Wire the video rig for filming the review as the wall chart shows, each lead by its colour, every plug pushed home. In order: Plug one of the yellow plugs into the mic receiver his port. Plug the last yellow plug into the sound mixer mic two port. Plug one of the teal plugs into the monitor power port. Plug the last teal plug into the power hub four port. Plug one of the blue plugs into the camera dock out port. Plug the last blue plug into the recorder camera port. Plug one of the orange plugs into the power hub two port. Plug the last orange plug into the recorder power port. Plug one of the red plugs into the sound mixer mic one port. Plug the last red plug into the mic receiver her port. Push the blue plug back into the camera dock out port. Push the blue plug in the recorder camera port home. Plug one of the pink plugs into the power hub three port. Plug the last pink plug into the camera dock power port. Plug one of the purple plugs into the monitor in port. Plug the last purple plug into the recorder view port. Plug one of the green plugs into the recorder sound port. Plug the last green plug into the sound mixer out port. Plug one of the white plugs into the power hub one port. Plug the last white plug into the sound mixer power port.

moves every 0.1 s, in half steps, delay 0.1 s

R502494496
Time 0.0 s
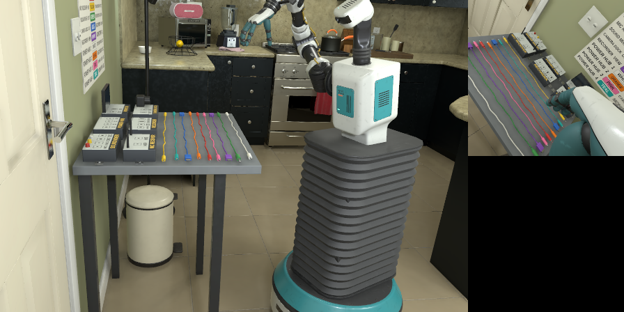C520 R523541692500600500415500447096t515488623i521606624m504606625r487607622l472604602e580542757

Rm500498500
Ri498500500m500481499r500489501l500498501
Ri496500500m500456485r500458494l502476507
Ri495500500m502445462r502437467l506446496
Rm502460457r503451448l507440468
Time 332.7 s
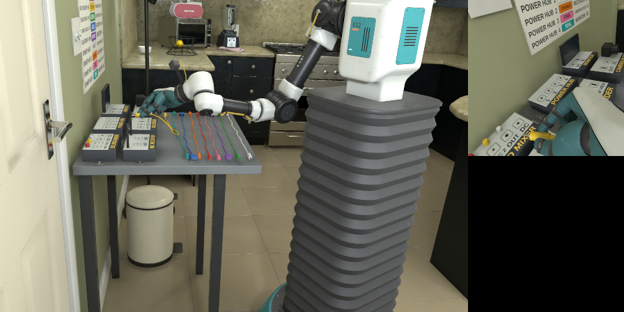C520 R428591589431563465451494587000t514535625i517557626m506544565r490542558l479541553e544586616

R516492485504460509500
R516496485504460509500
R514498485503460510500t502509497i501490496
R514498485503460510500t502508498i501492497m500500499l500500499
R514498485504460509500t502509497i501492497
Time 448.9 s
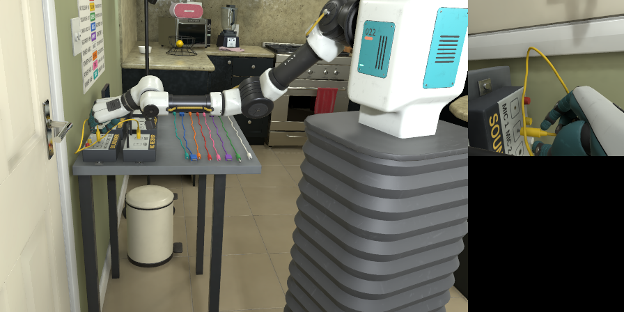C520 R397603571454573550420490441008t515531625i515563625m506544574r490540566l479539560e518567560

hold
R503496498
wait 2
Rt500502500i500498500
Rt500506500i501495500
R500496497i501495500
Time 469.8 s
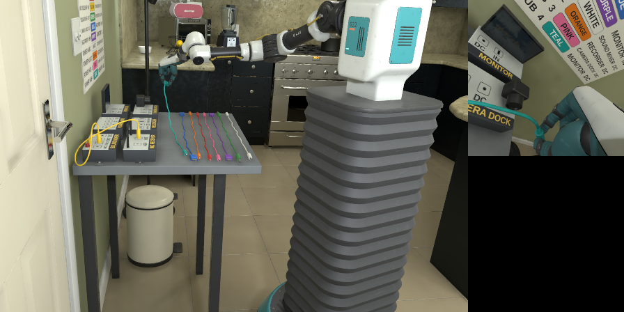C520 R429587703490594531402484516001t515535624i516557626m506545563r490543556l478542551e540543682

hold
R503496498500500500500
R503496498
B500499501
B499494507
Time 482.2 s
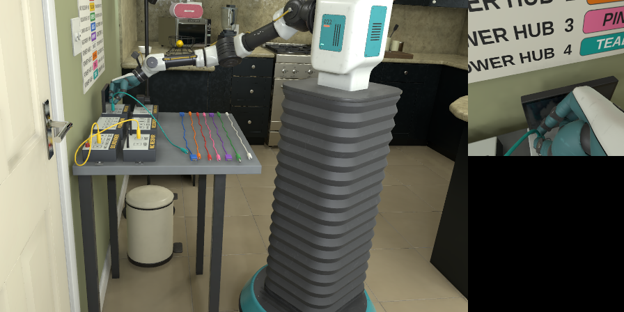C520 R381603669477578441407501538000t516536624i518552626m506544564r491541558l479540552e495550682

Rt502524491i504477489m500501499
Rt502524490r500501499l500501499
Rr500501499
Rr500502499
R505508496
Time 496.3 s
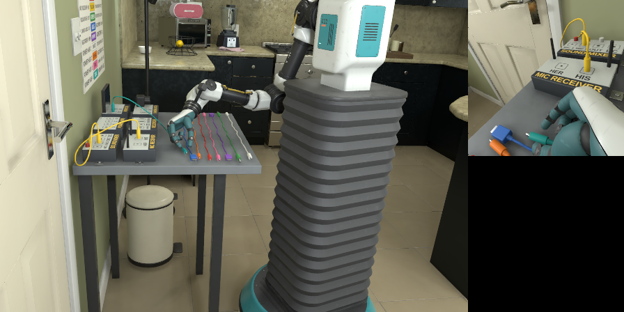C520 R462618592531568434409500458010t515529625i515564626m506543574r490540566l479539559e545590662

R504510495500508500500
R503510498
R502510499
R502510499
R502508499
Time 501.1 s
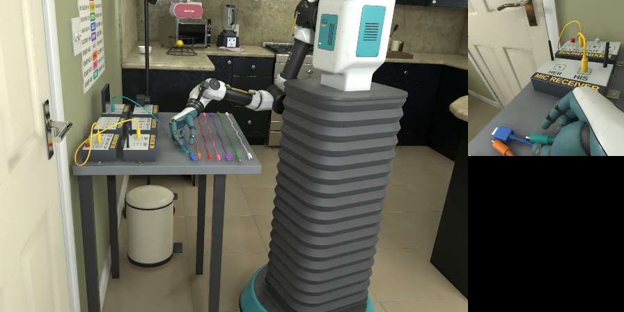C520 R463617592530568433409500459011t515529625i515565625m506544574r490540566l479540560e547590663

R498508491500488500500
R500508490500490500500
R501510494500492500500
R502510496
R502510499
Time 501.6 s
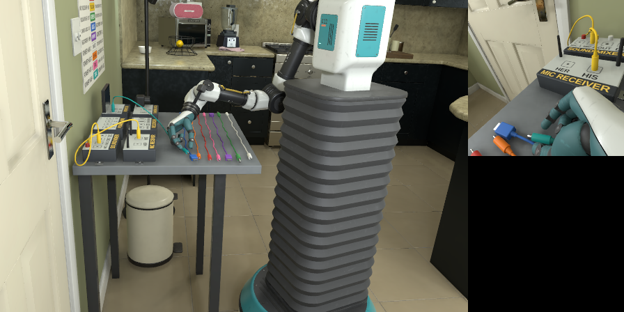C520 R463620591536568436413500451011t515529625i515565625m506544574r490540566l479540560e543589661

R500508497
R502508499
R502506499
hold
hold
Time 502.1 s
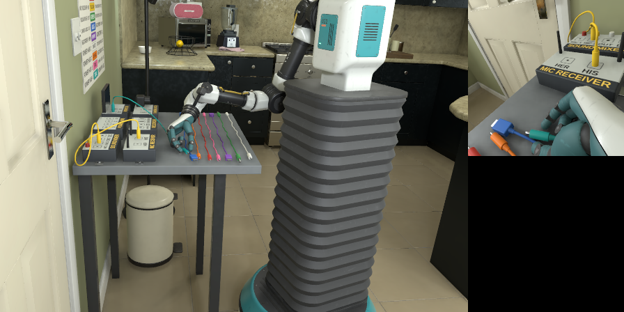C520 R463622591536568436413500451010t516529625i515564625m506544574r490540566l479540560e542589660

R503502498t499506499i500496500
hold
Rt499506500i501495500
Rt499504500i501495500
Rt499504500i500495500
Rt499505500i499500500
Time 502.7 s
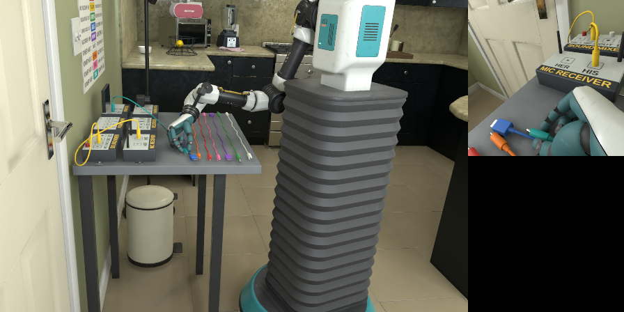C520 R463622591536568436413500451002t517535625i516560626m506544574r490540566l479540560e542589660

Rt499504499i501495499
Rt500510497i502489497m500500497r500500498l500500498
Rt500514495i503484495r500500497
Rt500514495m500500497r500500497l501500497
Rm500500497r500500497
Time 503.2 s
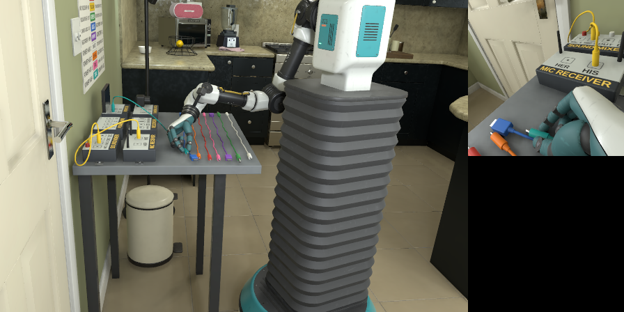C520 R463622591536568436413500451000t517536625i517558626m507544572r490540564l478540558e542589660

Rm500500497r500500497l501501498
Rm500500497r500500497l500500498
R502496499
R502492499m500500497r500500497l500500498
R502488499t499512496i501488495m500500497l500501498
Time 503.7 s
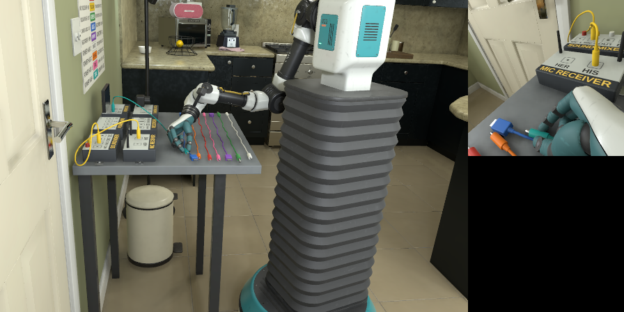C520 R463622591536568436413500451000t517537624i517558626m507544568r490540560l479540555e542589660

R502486499t499508498i500492497m500500497r500501497l500501498
R502482499t500506498i500493498m500501498r500501499
R502480499m500501500r500502500
R502484499m500500501
Rl500500501
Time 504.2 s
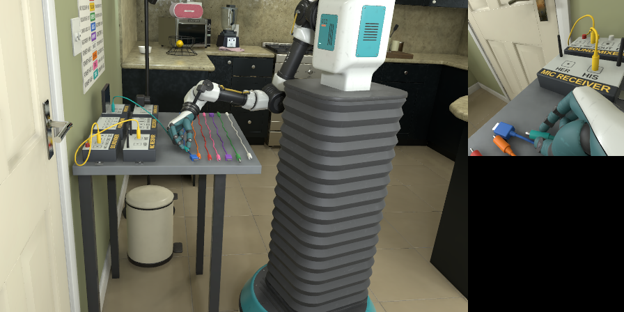C520 R463618591536568436413500451000t515536624i516558626m507545565r490542558l478541552e542589661

hold
hold
R502472499
R500446500501500502500
R490420503499500506500
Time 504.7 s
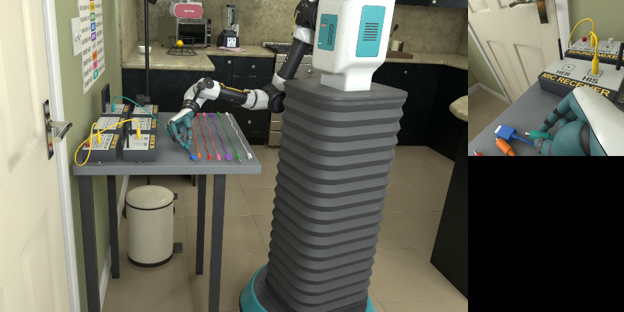C520 R463615591536568436413500451000t515536624i516558626m507544565r490542558l478541553e542589661

R478414507496502511500
R454424515487504520500
R434446522483506528500
R421470528481508532500t501508498i501492497
R421492525481508532500t501509498i501491497
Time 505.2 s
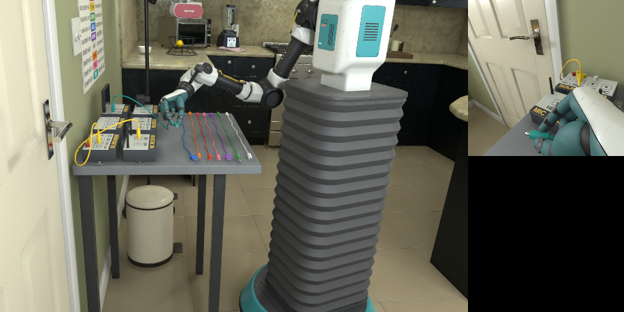C520 R452599594523567430412483455000t515536624i516558626m507544565r490542558l478541553e536586667

R434520522483508528500t501510497i502490497m500500499r499500499l500500499
R450538517487508522500t501512496i502489496m500501498l500501498
R474548509492506513500t501513496i502487496r500501498
R491544502t502514496i502486495
R502526499m500500499
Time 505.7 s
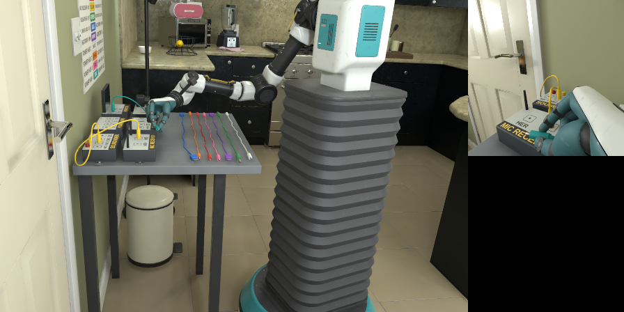C520 R438606598508562422415463462000t515537624i516558626m507545564r490543557l478542551e531583670

Rt501510497i501490497
Rt501506498i501493498
Rm500499501r500499501l501499501
R503498498m500499502r500499502
Rl501499502
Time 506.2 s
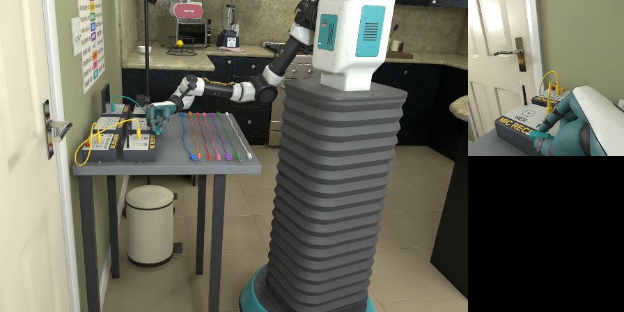C520 R438608598507562422415463463000t515536625i516558626m507545564r490543557l478541552e531583670

hold
R502498499
R499500498500498500500
R498504497498496501500
R496504495497496500500
R498506497499496498500
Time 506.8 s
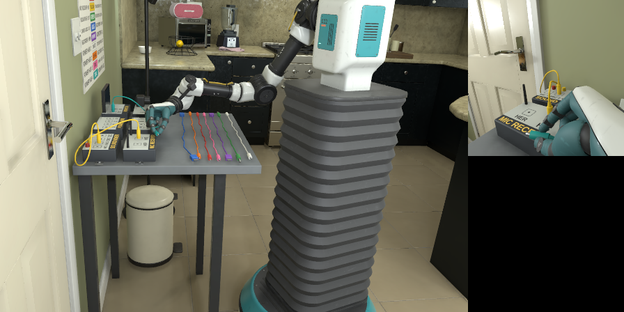C520 R438609598508561421416462462000t515536625i516558626m507544565r490542558l479541553e530582669

R498504497
R500504497
hold
hold
hold
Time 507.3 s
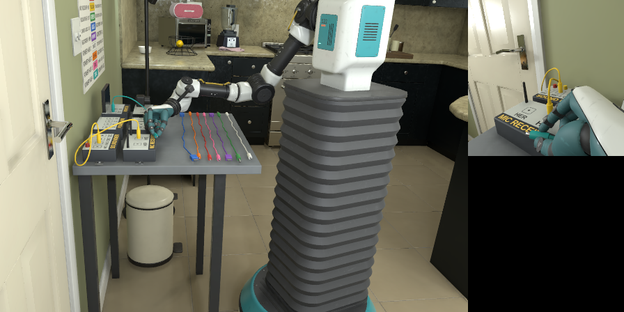C520 R437611598510561421416463460000t515537625i516558626m507544565r490542558l479541553e528582668

hold
Rt501504499i501496499m500500501
Rt500501500i500499500m500500501
Rt500498500i500502500m500500499
Rt500496500i500503500m500500499
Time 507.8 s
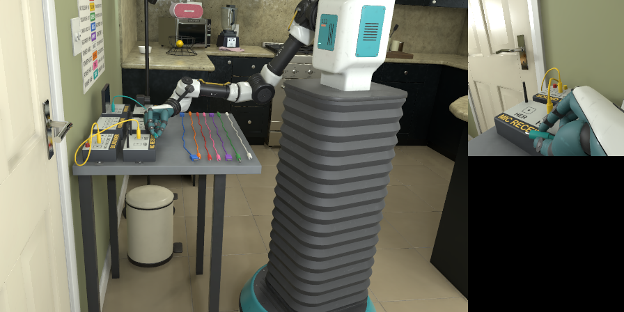C520 R437611598510561421416463460001t515536625i516559627m507544566r490542558l479541553e528582668

Rt500496500i500503500
hold
Rt500499500m500500502r500499502l500500501
Ri499500499m500498503
Rt500501500i499499499m500498504l500499502
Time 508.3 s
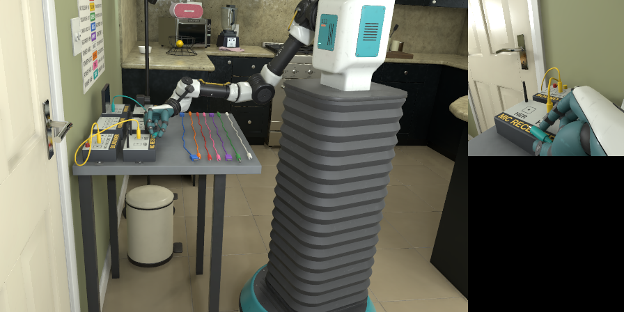C520 R437611598510561421416463460006t515532625i516562627m507544566r490542559l479541554e528582668

Rm500498504r500500502
Rm500500502l500500502
Rm500500502r500500502l500500502
Rm500501501r500500502
R502498499m500501501l500500502
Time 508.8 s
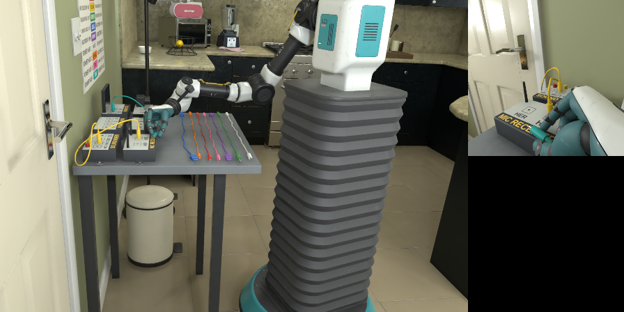C520 R437611598510561421416463460004t515533625i515561626m507542570r490541562l478540557e528582668

R502500499m499501501r500499502l501500501
R502502499m499501501
Rm500501501
R502498499
R502498499m500500501
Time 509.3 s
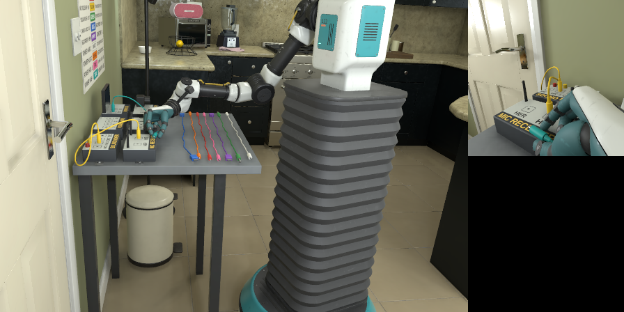C520 R437612598510561421416463460005t515533625i515562626m506543572r490540564l479540558e528582667

hold
hold
hold
Rt500507500i501494500m500500502r500500502l500499502
hold
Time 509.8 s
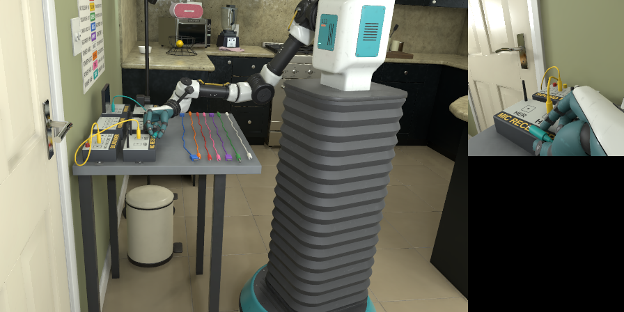C520 R437612598510561421416463460005t515533625i515561626m506543572r490540565l479540558e528582667

R503494498t500503499i500497499
Rt501511495i502489495m500500499r500500499l500500499
Rt503521491i504479491m500500497r500500497l501500497
Rt504528488i505475488
R503496500m500500497r500500497l501500497
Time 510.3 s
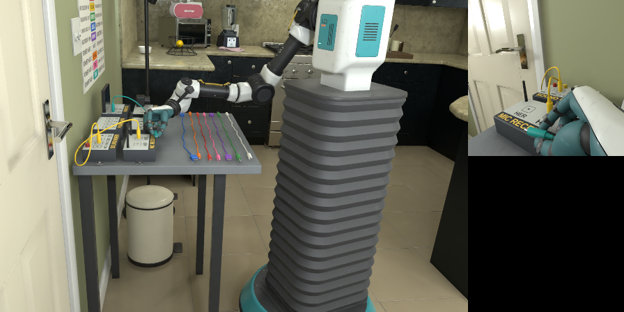C520 R437612597510561421416463460000t515537624i518558625m506543572r491540564l479539558e528582667

Rt503526489i503475488m500500497r500500497
Rm500500497l500500497
Rm500500497r499500497
hold
R502496499m500500497r500501497l500501498
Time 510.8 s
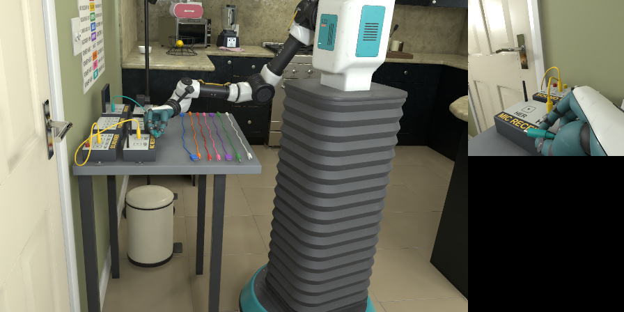C520 R437612598510561421416463460000t514537624i517558625m506543568r490540560l479539554e528582667

R502494499
R502490499m500500497r500501498
R502488499
R502490499m500501498r499501499l500501499
hold
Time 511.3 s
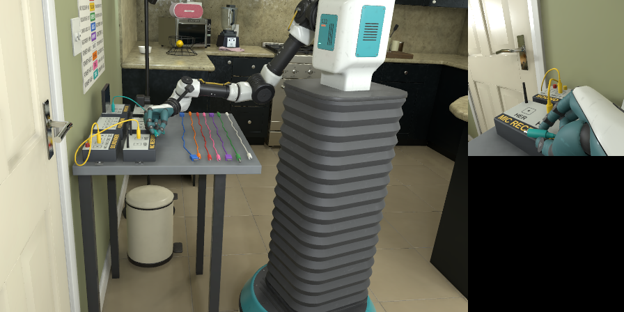C520 R437611598510561421416463460000t513537624i517558625m507544564r490541557l479540552e528582668

hold
R501478502504500502500t506525489m500501499r500501499l500501499
R501458504507500502500
R496434511512502506500
R490420513519502508500
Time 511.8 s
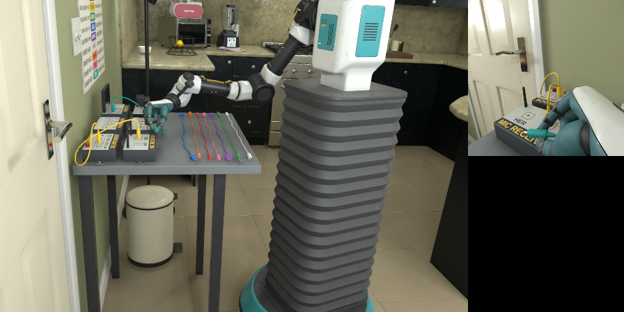C520 R436606598509563423416463459000t513538624i517558625m507545562r490542556l478542551e528582669

R480404517526502511500
R473398521531502511500
R465408527535504513500
R460430533538504514500
R455456537540504513500
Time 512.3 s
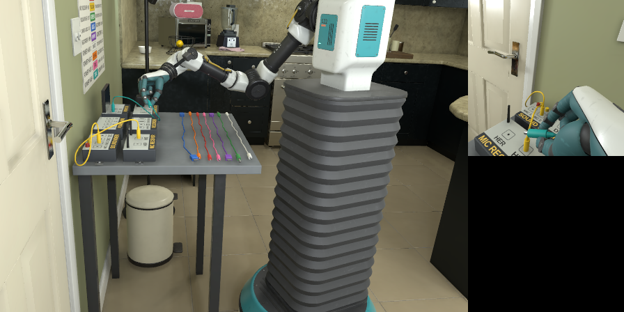C520 R429585605501581441419466453000t513538624i517558625m507545562r490542556l478542551e523578670

R453476541540504513500
R450488540538504514500
R451492542539504515500
R450492540539504515500
R450494540539504515500
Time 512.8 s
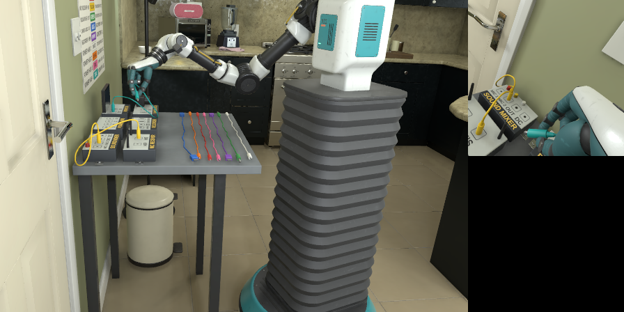C520 R416581616489595470420474446000t513538624i517558625m507545562r490542556l478542551e513572663

R450494540538504514500
R453494541538504514500
R453494541539504515500
R451498542541504514500t507525489r500501500
R452506539539504515500
